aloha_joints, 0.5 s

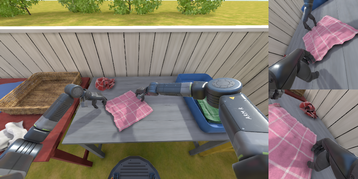R joints 86 24 -114 80 59 -29 45, 570 -46 796, 3 2 -100, 82 57 3, 37, tips 15 21 125, 21 72 126, 4 72 125, -12 73 121, -28 75 109. L joints 31 42 -25 98 65 -77 -28, 473 248 830, -4 7 -100, -59 80 8, 36, tips 15 -21 124, 21 -72 126, 4 -73 125, -13 -73 122, -28 -74 109. Torso joints 290. Base. Head 0 43. Camera 95 1 1383, 70 0 -71, 0 -100 0
[0.548, 0.739, -0.440, 1.719, 1.133, -1.352, -0.486, 0.38, 0.015, -0.021, 0.124, 0.021, -0.072, 0.126, 0.004, -0.073, 0.125, -0.013, -0.073, 0.122, -0.028, -0.074, 0.109, 1.502, 0.417, -1.993, 1.395, 1.027, -0.511, 0.778, 0.38, 0.015, 0.021, 0.125, 0.021, 0.072, 0.126, 0.004, 0.072, 0.125, -0.012, 0.073, 0.121, -0.028, 0.075, 0.109, 0.290, 0.000, 0.000, 0.000, 0.000, 0.750]

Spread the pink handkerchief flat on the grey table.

[0.474, 0.696, -0.425, 1.916, 0.854, -1.340, -0.014, 0.38, 0.015, -0.021, 0.124, 0.021, -0.072, 0.126, 0.004, -0.073, 0.125, -0.013, -0.073, 0.122, -0.028, -0.075, 0.109, 1.496, 0.417, -1.993, 1.392, 1.019, -0.506, 0.781, 0.37, 0.014, 0.022, 0.125, 0.021, 0.072, 0.126, 0.004, 0.072, 0.125, -0.012, 0.073, 0.121, -0.028, 0.075, 0.109, 0.290, 0.000, 0.000, 0.000, 0.000, 0.750]
